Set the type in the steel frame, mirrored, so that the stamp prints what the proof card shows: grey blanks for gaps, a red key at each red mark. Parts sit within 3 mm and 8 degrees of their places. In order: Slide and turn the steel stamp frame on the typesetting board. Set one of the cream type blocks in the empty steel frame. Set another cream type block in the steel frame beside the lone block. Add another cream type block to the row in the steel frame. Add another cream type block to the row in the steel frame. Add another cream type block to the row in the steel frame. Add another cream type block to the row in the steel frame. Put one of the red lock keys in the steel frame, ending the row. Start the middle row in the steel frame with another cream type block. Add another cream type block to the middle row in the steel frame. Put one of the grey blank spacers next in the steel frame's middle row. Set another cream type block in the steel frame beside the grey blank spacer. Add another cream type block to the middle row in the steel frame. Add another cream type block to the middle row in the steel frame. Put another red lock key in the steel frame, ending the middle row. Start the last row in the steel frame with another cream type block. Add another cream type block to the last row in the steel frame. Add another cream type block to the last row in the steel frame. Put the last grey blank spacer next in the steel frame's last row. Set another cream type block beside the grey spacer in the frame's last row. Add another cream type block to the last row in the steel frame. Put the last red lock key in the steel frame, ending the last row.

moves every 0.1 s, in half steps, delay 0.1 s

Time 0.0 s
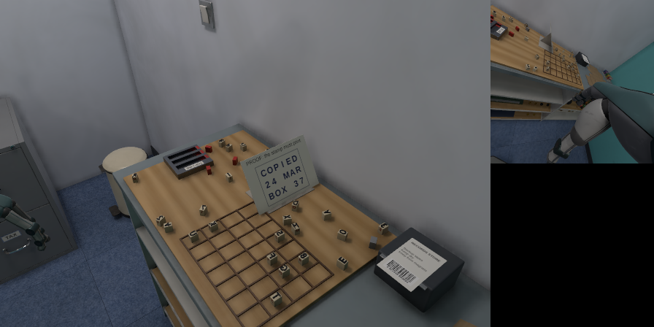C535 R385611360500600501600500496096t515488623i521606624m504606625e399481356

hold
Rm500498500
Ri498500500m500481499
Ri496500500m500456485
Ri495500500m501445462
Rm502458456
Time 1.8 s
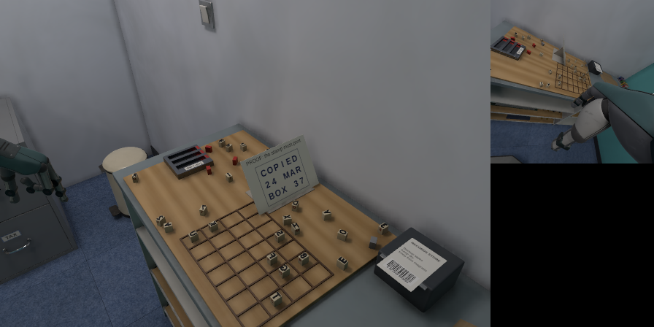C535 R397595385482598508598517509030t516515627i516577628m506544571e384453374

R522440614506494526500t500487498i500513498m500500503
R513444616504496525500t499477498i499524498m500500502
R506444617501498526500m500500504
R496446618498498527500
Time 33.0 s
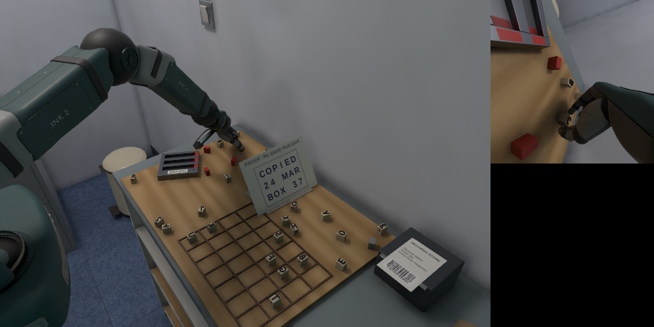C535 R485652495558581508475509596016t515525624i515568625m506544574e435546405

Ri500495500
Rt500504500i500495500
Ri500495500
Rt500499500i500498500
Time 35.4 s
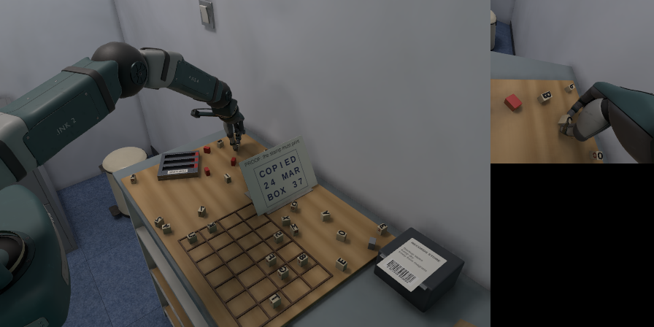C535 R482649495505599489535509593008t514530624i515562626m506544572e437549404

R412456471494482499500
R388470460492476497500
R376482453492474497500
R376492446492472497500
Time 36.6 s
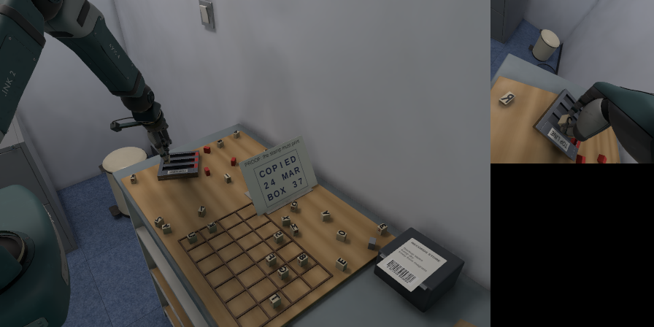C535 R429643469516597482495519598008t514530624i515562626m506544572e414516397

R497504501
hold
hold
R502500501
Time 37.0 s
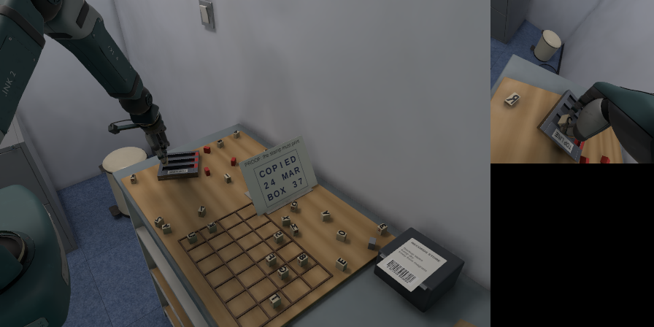C535 R429644469516597482495519598008t514530624i515562626m506544572e414517398

hold
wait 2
R500504500
R498510499497500501500
R497514501
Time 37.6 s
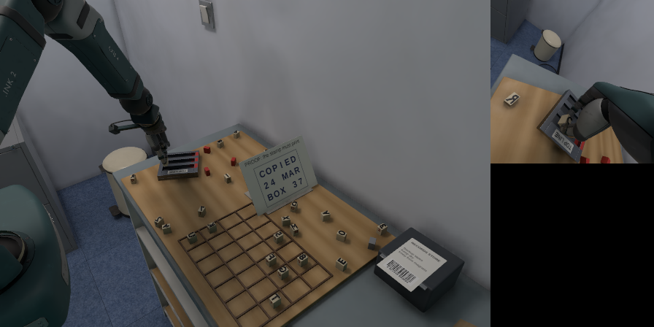C535 R429645469516597481495520598008t514530624i515562626m506544572e414517398

R494514501496500502500
R496512500497500501500
R496508500
R499504502
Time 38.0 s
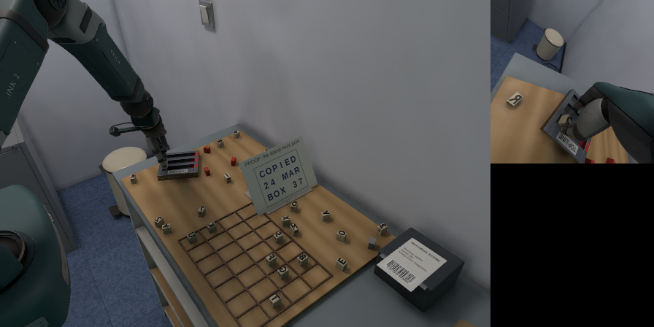C535 R428647469515597479495522597008t514530624i515562626m506544572e414519400

R498502503
R498502499508500498500
R499504494518502497500
R496508491524502496500
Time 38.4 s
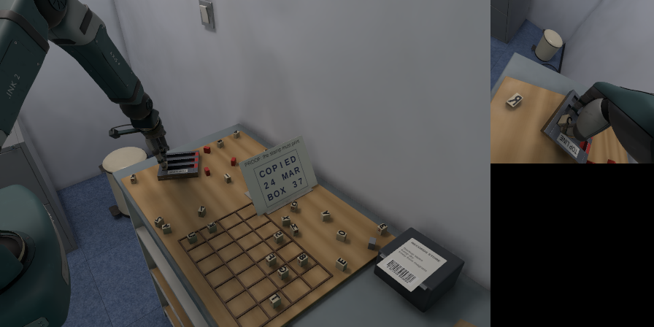C535 R428648469516598487496514599008t514530624i515562626m506544572e414519399

R497510489524502496500
R498508492515500498500
hold
hold
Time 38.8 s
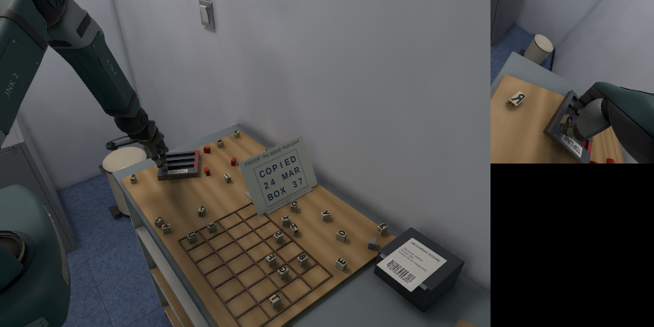C535 R427649468518598496497505600008t515530624i515562626m506544572e414519399

R500500500500500500500
Rt501502500i500498500
Rt500501500i500499500
Rt500499500i500501500
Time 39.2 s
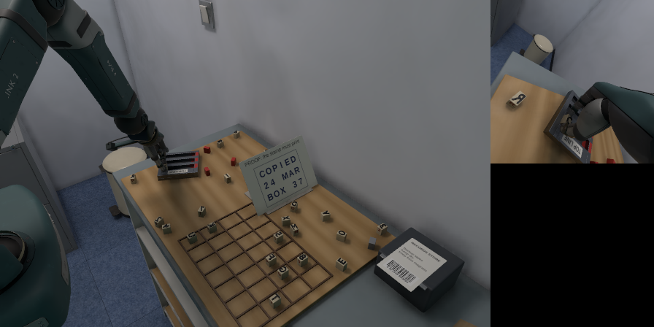C535 R427649468518598496497505600008t515530625i515562626m506544572e414519399

Rt500497500i500503500
Rt500495500i500504500
Rt500496500
Rt500499500i500503500m500500501
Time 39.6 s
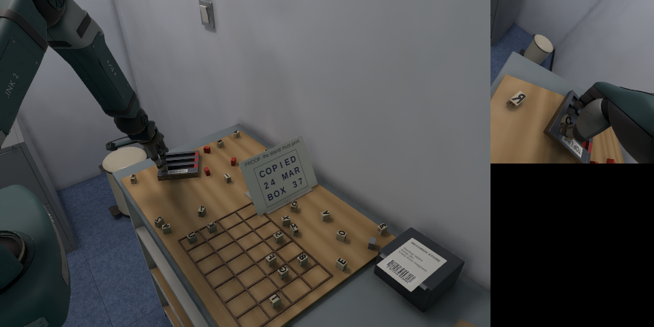C535 R427649468518598496497505600015t514525625i515566626m506544572e414519399

Rm500500502
hold
hold
Rm500500501
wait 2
R502482497500502500500t501500500
R507466488501506503500
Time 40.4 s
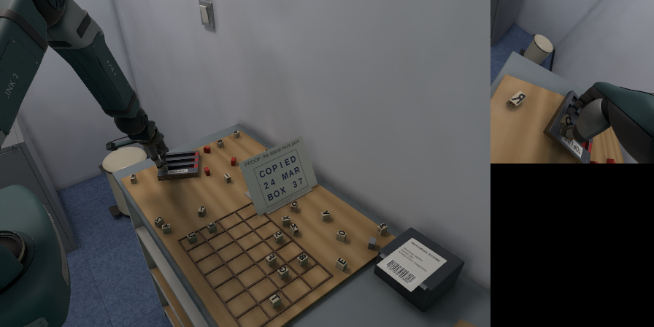C535 R427648468517598496497505600015t515526625i515567626m507544574e414518399

R527462460504516505500
R549468429505526508500
R569474409505536510500
R580478399508544514500
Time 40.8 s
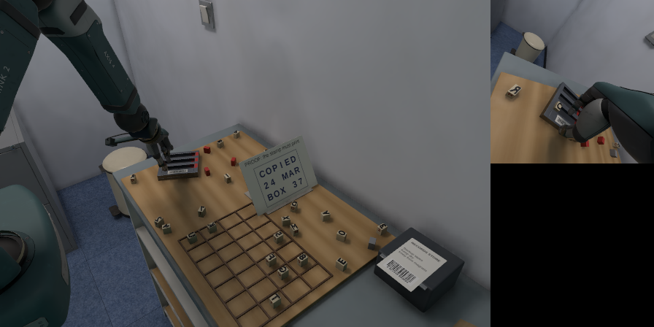C535 R438641453510599497518501598015t515526625i515567626m507544574e418509391

R587482394511552516500
R592484395513558517500
R597486398514562518500
R601488398517566518500
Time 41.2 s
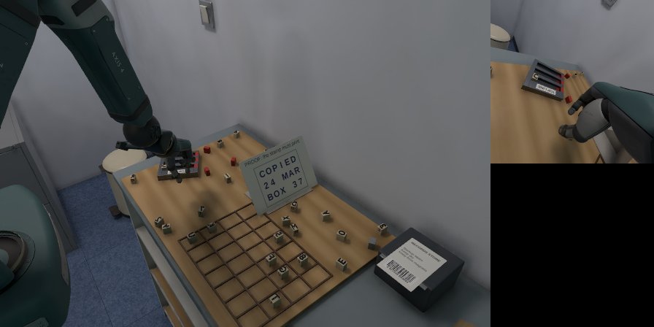C535 R453638435499600504552497585015t515526625i515567626m507544574e427503380

R607492402522570518500
R611496406523572519500
R617502415524572518500
R622506423525570516500
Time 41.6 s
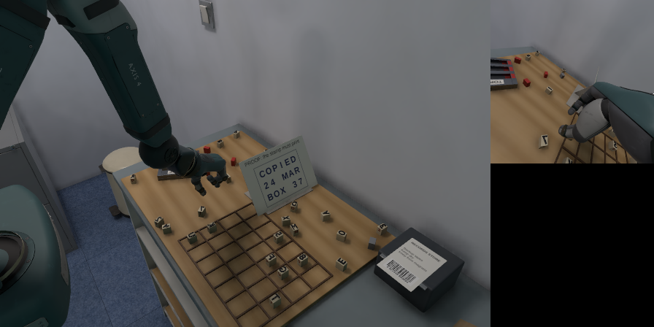C535 R477636416492596526590496543015t515526625i515567626m507544574e438503371

R626510428526566514500
R627512433526562511500
R627514436527558510500
R628516439525554509500
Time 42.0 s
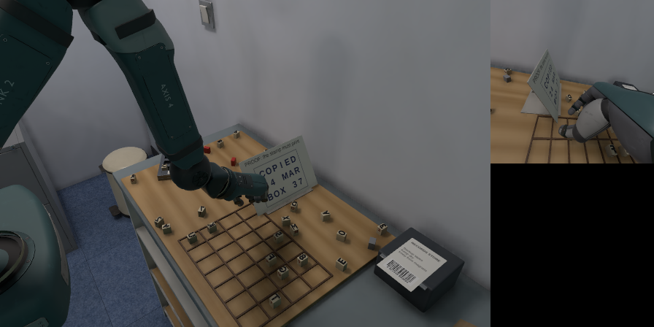C535 R502638404499589546600500500015t515526625i515567626m507544574e451508364

R627518440522550507500
R626520442520544506500
R618520447518538502500
R608520452515532502500
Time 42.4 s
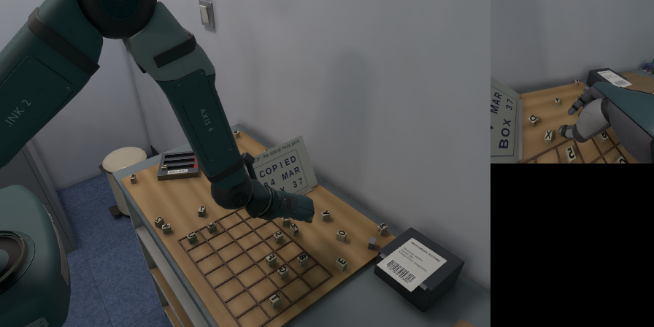C535 R524642395510582556596506474015t515526625i515567626m507544574e462516358

R591518460512524500500
R571518469507518500500
R545516481504510500500
R525514490
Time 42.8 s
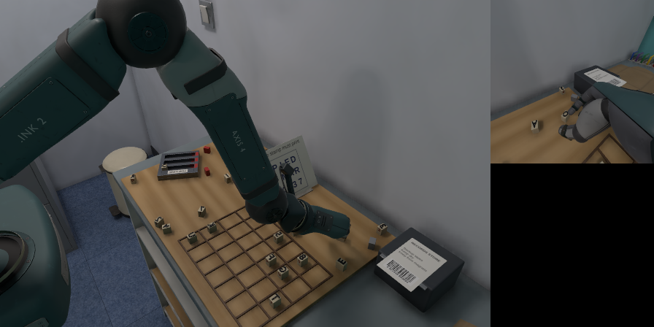C535 R539646390517579559592509462015t515526625i515567626m507544574e468523355

R512510496501502498500
hold
hold
hold
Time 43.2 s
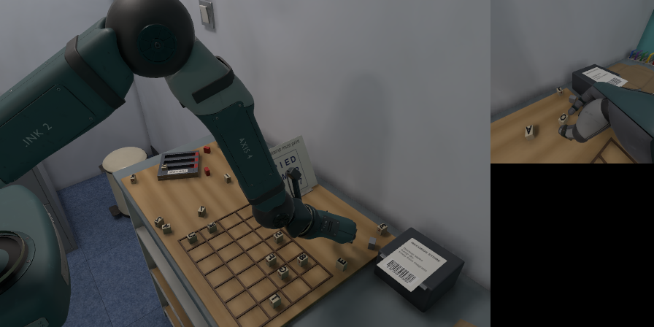C535 R540647389518578559592509461015t515526625i515567626m507544574e469524355

R500500500
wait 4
R498500499
hold
hold
hold
R510502506503502499500
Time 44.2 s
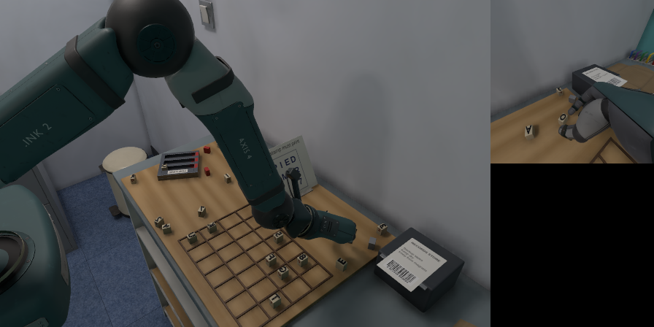C535 R540647389518578559592509461015t515526625i515567626m507544574e469524355

R519506512507504497500
R521516511507504497500
R516524508506504499500
R510524504504502498500
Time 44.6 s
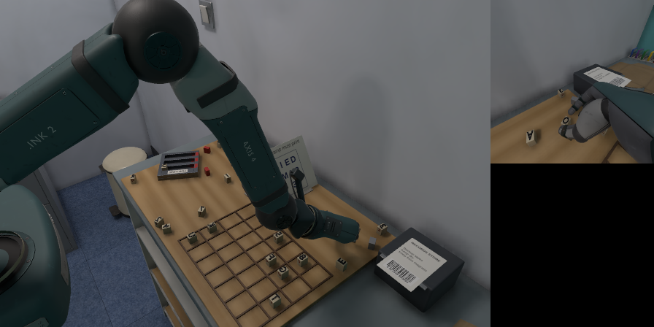C535 R544649391520576562591509459015t515526625i515567626m507544574e471529356

R502522501
hold
R500504500
hold
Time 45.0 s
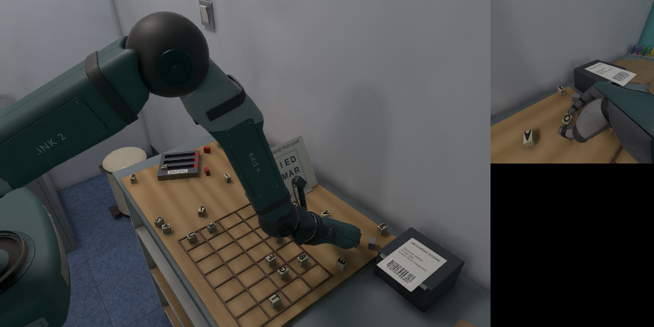C535 R544652392521575563591509459015t515526625i515567626m507544574e472532357

hold
Rt500506500i500493500
hold
Rt500506500i501492500
Rt500501499i501496499
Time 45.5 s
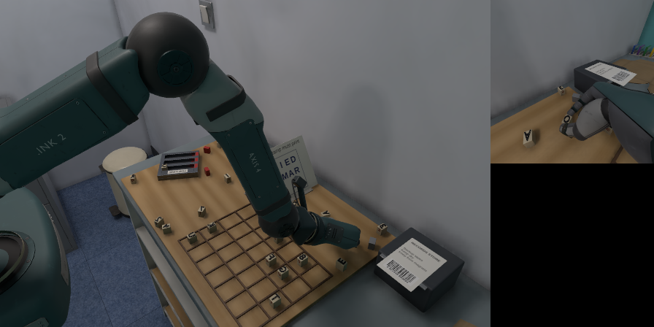C535 R544652392521575563591509459009t515530625i515563626m507544574e472532356

Rt500502499i501496498m500500499
Rm500500498
Ri500497499
hold
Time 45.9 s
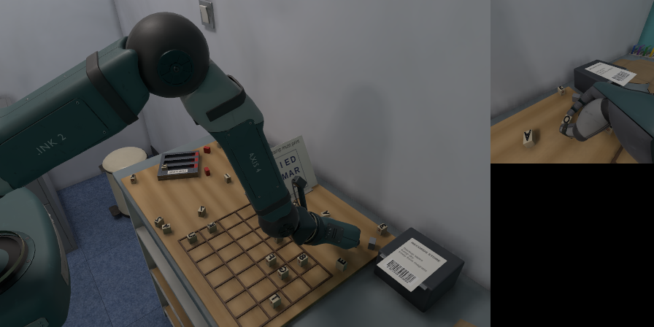C535 R544652392521575563591509459009t515529625i516561625m507544573e472532356

hold
R500498500490492505500
R503498499478484510500
R506496501462470512500
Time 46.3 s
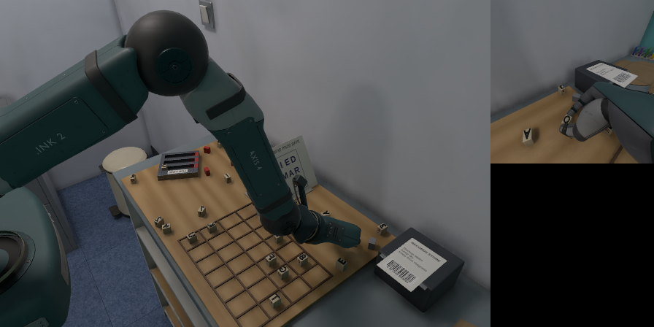C535 R544652391515580558593509463009t515529625i516562626m507544572e472530356

R506496501452456512500
R504496500446444511500
R504496500446438507500
R503498499450432501500
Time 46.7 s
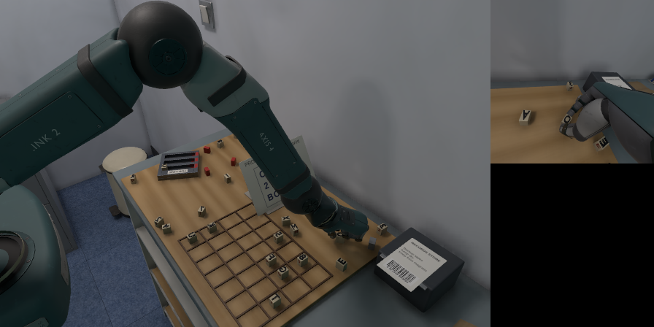C535 R544652390493596527600508497009t515529625i516561626m507544572e471529356

R503500499454430495500
R501500498457430490500
R501502498459430486500
R501502498461430480500
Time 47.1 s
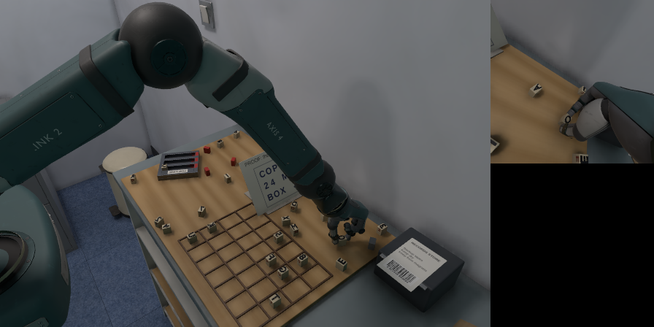C535 R545652389495599491590509543009t515529625i516561626m507544572e471529358

R498502499464432475500
R498502499469440474500
R498502499475452475500
R498502499481466481500
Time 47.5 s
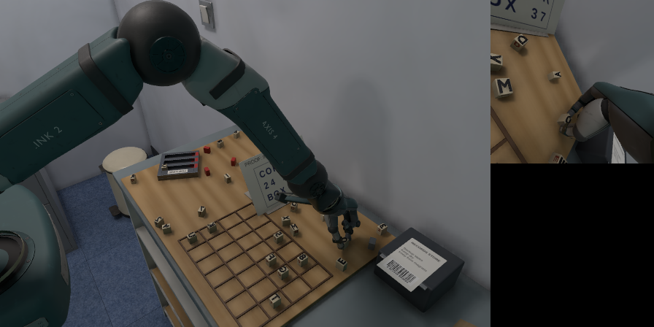C535 R546653388521594472565508575009t515529625i516561626m507544572e470529359

R498502499488478485500
R501502498493484489500
R499502497494488491500
R498494499496492495500
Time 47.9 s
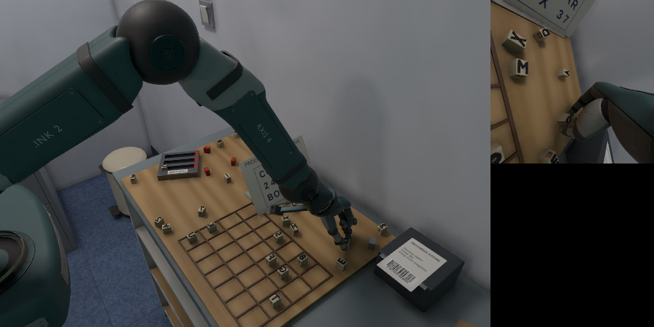C535 R546653387533589468555509583009t515529625i516561626m507544572e470529359

R496482500498496496500
R479464503498496499500
R453452508499496502500
R417454516501492503500
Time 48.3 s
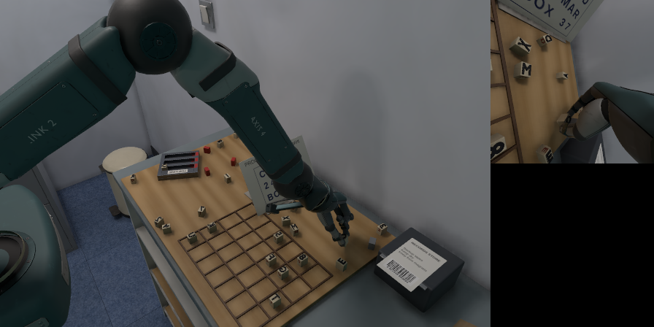C535 R539645389535588469552509585009t515529625i516561626m507544572e466522359

R386468523501490503500
R373478526501488506500
R369480529501486506500
R366482529500484507500
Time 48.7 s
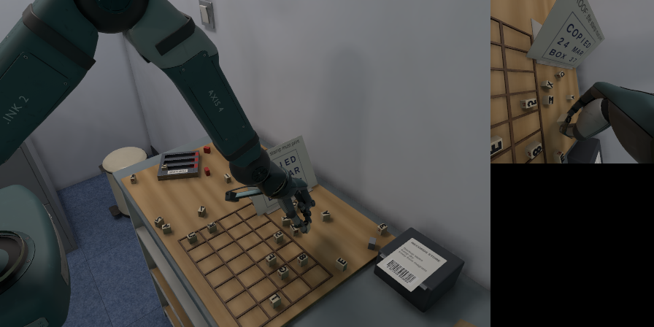C535 R513640394536589473543510590009t515529625i516561626m507544572e454510362

R366484529500484507500
R366486529500482507500
R367486532499480509500
R369488536499478509500
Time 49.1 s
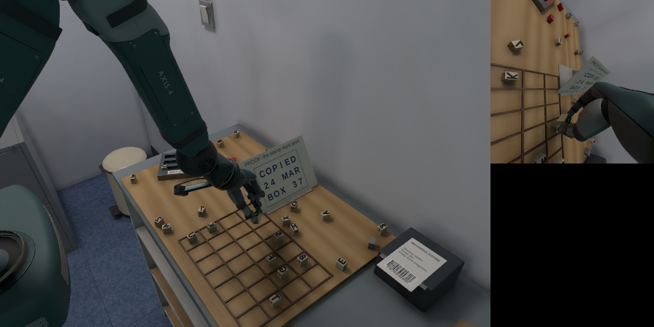C535 R486637400535591477530512595009t515529625i516561626m507544572e442501365

R369492543499476509500
R374496558499474509500
R380500571498472511500
R393504591496472510500
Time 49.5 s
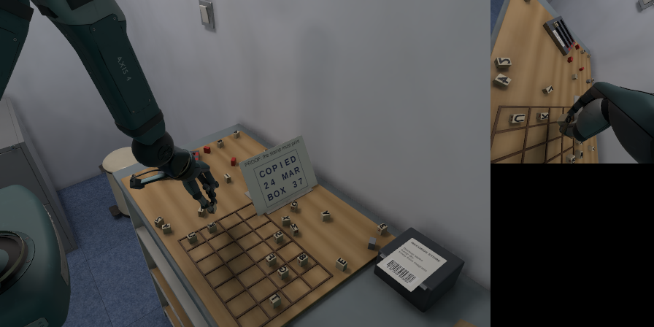C535 R462636412533593483511514598009t515529625i516561626m507544572e430498370

R407508607496472510500
R418512619497474508500
R427514624497476508500
R432514627497480505500
